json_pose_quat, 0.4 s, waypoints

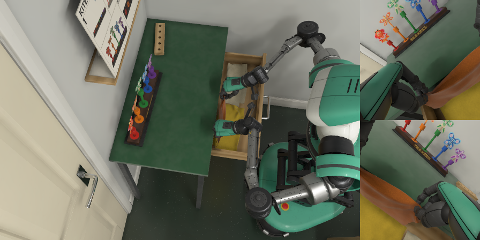R 500 -203 803, 14 3 -99, 99 8 14, 0, tips 20 49 120, 22 62 124, 5 38 120, -10 43 56, -22 42 51. L 515 -13 804, 15 -3 -99, -98 10 -15, 0, tips 15 -31 124, 24 -45 124, 7 -45 125, -10 -43 56, -22 -42 51. Base. Camera 547 682 2293, 9 -44 -89, -99 -16 -2
{"right": {"position": [0.500, -0.203, 0.803], "rotation": [0.042, 0.677, 0.733, 0.056], "gripper": 0.000, "thumb": [0.020, 0.049, 0.120], "index": [0.022, 0.062, 0.124], "middle": [0.005, 0.038, 0.120], "ring": [-0.010, 0.043, 0.056], "little": [-0.022, 0.042, 0.051]}, "left": {"position": [0.515, -0.013, 0.804], "rotation": [0.044, -0.669, 0.740, -0.060], "gripper": 0.000, "thumb": [0.015, -0.031, 0.124], "index": [0.024, -0.045, 0.124], "middle": [0.007, -0.045, 0.125], "ring": [-0.010, -0.043, 0.056], "little": [-0.022, -0.042, 0.051]}, "base": [0.000, 0.000, 0.000]}

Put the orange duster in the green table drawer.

{"right": {"position": [0.421, -0.200, 0.714], "rotation": [0.052, 0.679, 0.729, 0.067], "thumb": [0.017, 0.055, 0.117], "index": [0.022, 0.058, 0.123], "middle": [0.005, 0.037, 0.120], "little": [-0.021, 0.042, 0.051]}, "left": {"position": [0.435, -0.010, 0.715], "rotation": [0.056, -0.668, 0.739, -0.072], "thumb": [0.017, -0.051, 0.118], "index": [0.021, -0.038, 0.120], "middle": [0.005, -0.038, 0.120], "ring": [-0.010, -0.043, 0.055]}}
